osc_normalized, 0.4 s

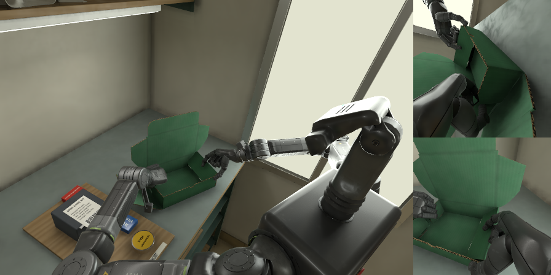R 463 -92 922, 2 64 -77, 100 -3 0, 47, tips 14 4 123, 15 89 124, 6 43 74, -10 40 66, -22 39 60. L 543 123 881, 54 -4 -84, 5 100 -1, 0, tips 18 -37 106, 19 -51 108, 7 -45 63, -10 -43 56, -22 -42 50. Base. Camera -60 447 1621, 59 -56 -58, -60 -79 14

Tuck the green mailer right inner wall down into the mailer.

[-0.007, -0.004, -0.074, -0.266, 0.010, -0.013, 0.03, -0.008, 0.003, -0.006, 0.000, 0.000, 0.000, 0.000, 0.000, 0.000, 0.000, 0.000, 0.000, 0.000, 0.000, 0.000, 0.000, 0.000, 0.000, 0.000, 0.000, 0.000, 1.00, 0.000, 0.000, 0.000, 0.000, 0.000, 0.000, 0.000, 0.000, 0.000, 0.000, 0.000, 0.000, 0.000, 0.000, 0.000, 0.000, 0.000, 0.000]
